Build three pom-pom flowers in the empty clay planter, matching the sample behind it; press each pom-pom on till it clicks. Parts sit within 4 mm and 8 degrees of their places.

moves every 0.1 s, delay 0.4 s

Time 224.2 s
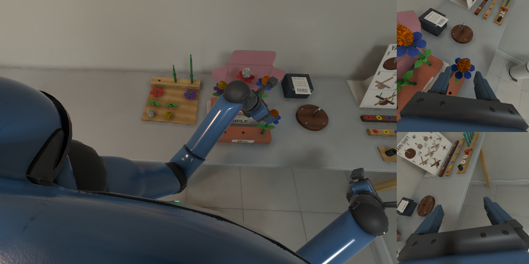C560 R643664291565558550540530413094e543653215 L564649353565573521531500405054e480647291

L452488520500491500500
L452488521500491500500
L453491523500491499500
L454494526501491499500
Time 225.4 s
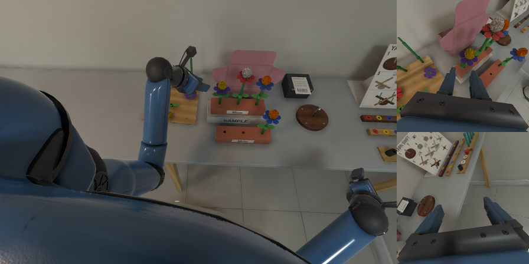C560 R643664291565557550540530413094e544653215 L503640382556570545563499422034e461650294

L480525542501492500500
L480526542501492500500
L485528541501493500500
L490528539501494500500
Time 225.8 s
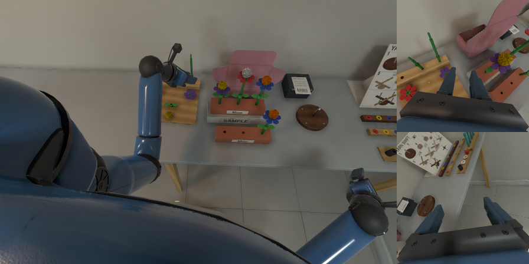C560 R643664291565557550540530413094e544653215 L492650400550569552572499431034e458648299

L497525532501495500500
L503520522
L506514513
L505508507
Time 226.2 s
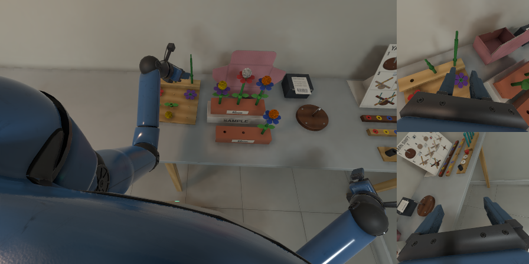C560 R643664291565557550540530413094e544653215 L484660416546568557579499438034e456645307

L503504503
L502501501
hold
L501500500
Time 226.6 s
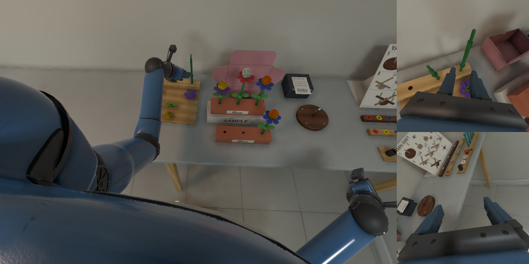C560 R643664291565557550540530413094e544653215 L484670427543568560581500442034e457641313

hold
hold
L503505504
L506510509500500500494
L508511513
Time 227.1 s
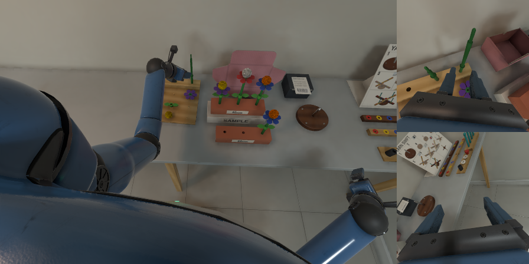C560 R643664291565557550540530413094e544653215 L485671428543568560581500442034e457641314

L510510514
L510508513
L508505511
L505502508
L503501505500499500472
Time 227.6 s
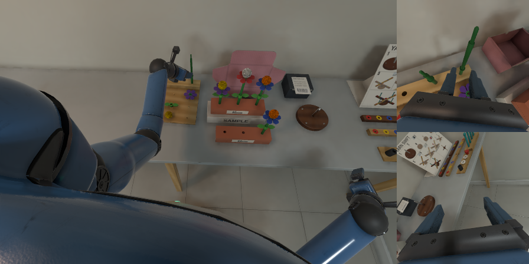C560 R643664291565557550540530413094e544653216 L487674432543568560581500442028e458639317

L502500503
L501500501
hold
L500500500
